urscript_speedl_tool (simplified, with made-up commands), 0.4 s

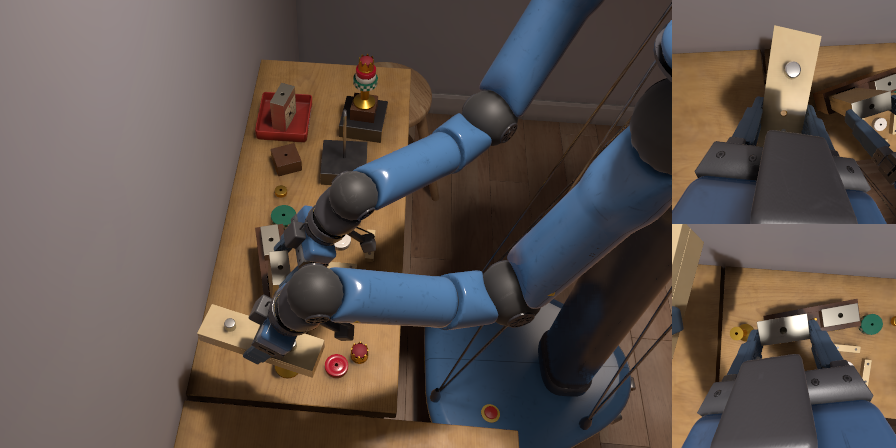R -85 1037 636, -51 86 -5, -16 -4 99, 67. L -116 1004 481, -40 90 14, 33 0 94, 56. Base. Camera 1204, 0 82 57, 100 0 0

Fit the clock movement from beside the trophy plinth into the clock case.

right: speedl(in_tool([0.007, 0.010, 0.021, 0.10, -0.19, 0.03]), a=5)
right: rq_move(99)
left: speedl(in_tool([0.000, 0.000, 0.000, 0.00, 0.00, 0.00]), a=5)
left: rq_move(131)
set_base([0.000, 0.000, 0.000])
